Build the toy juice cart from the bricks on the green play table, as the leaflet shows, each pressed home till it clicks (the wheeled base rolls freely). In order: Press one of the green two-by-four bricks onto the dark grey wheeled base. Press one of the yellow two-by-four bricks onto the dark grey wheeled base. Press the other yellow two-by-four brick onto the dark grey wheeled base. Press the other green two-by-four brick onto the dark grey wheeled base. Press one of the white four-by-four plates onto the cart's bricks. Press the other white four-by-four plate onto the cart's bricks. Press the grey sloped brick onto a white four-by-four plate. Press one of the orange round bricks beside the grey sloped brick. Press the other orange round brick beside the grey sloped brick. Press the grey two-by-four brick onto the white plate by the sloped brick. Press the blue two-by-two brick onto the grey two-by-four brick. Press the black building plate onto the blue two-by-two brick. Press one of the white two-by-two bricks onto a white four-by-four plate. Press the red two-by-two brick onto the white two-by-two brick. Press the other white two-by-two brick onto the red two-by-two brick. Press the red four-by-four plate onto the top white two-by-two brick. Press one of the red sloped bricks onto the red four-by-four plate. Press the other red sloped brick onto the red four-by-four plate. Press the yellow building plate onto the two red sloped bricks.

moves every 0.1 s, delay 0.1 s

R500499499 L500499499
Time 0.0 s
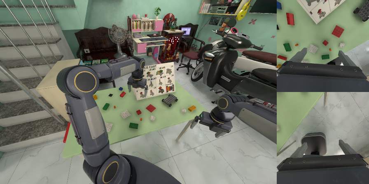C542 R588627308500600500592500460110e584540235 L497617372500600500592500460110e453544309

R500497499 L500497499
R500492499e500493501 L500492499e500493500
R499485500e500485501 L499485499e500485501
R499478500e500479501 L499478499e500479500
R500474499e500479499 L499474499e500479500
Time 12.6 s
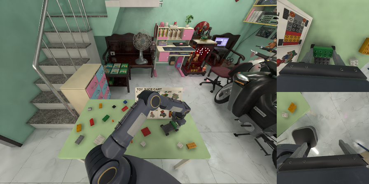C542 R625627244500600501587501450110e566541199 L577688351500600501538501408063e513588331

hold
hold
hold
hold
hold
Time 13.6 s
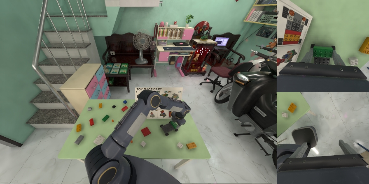C542 R625627243500600501587501450110e566541199 L576688350499600500538500408078e513588331

hold
L499496500
L499488500
L500478498500498499500
L505468489500490500500
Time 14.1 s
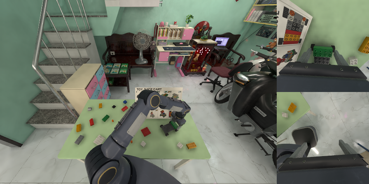C542 R625627243500600501587501450110e566541199 L576685350500600500538500408078e511585331

L510465480500480500500
L516475471501471500500
L519489466500465500500
L520501464500463500500
L521506463500462500500
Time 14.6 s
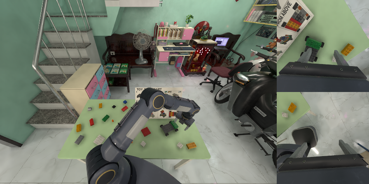C542 R625627243500600501587501450110e566541199 L584674338500600500575500434078e518578319

L520510463500463500500
L521512464500463500500
L520516464500462499500
L520518465500464499500e521514476
L516519471500470500500
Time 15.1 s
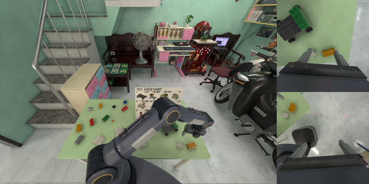C542 R625627244500600501587501450110e566541199 L596682317500600500600500501078e530582306

L512518478500478500500
L505510490500489499500
hold
hold
hold
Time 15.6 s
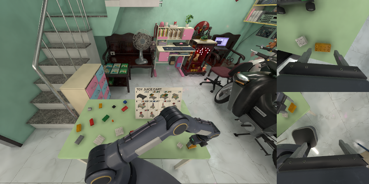C542 R625627244500600501587501450110e566541199 L599687312500600500598500522078e534586301

L498511499
L498522500
L498523500
L499515500
L499508500
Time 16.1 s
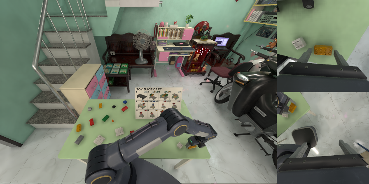C542 R625627244500600501587501450110e566541199 L599694312500600500598500521078e535591302

hold
hold
hold
L499499499500500500474
hold
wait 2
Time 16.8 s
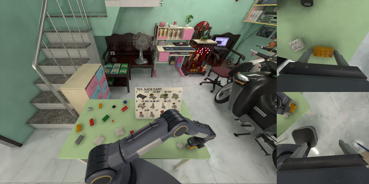C542 R625627244500600501587501450110e566541199 L599696312500600500598500521063e536592302

hold
hold
L499493500
L498484501500501500500
L492474508500510500500
L481469520500523500500
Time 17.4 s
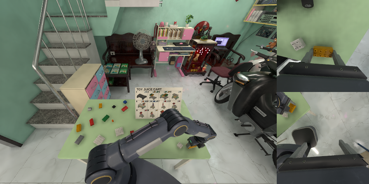C542 R625627244500600501587501450110e566541199 L599692312500600500598500520063e534588303

L472470530500533500500
L468474535500538500500
L468480534500539501500
L469484534500539501500
L469487533500539500500
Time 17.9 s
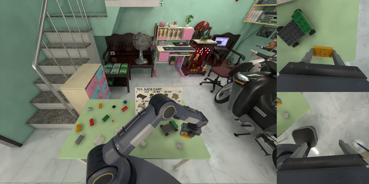C542 R625627244500600501587501451110e566541199 L585679328500600500591500459063e519577317

L469490534500540500500e468495530
L470496532500538500500
L472503530500535500500
L479508523500527500500
L488512513500515500500
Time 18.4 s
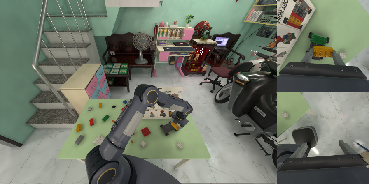C542 R625627243500600501587501451110e566541199 L569678346500600500543500410063e505576330

L495511505
L498506501501501500500
hold
hold
hold
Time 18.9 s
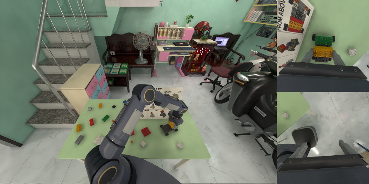C542 R625627243500600501587501450110e566541199 L568681347500600500538500408063e505578331

L499508499
L499515499
L500514500
L500508500
L500504500
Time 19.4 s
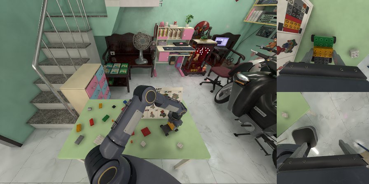C542 R625627243500600501587501450110e566541199 L568686347500600500538500408063e507581332

L499503500
L499503500
L499504499
L499510499
L499515499
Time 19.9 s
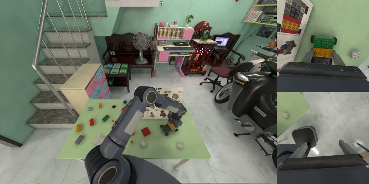C542 R625627244500600501587501450110e566541199 L569687348500600501538501408063e508582332

L497516498
L496512498
L496507498
L496501498
L497500498
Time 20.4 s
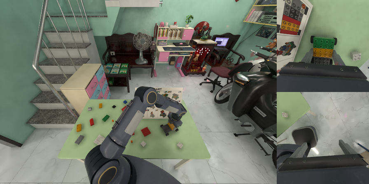C542 R625627244500600501587501450110e566541199 L569688348501600501538501408063e508582332

hold
hold
hold
L498500499499500500515
hold
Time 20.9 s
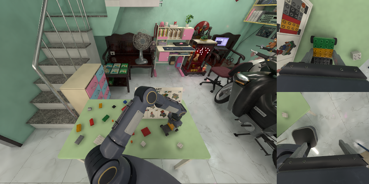C542 R625627243500600501587501450110e566541199 L569688347500600501538501408063e508582332

hold
L499500499
hold
hold
L499493499
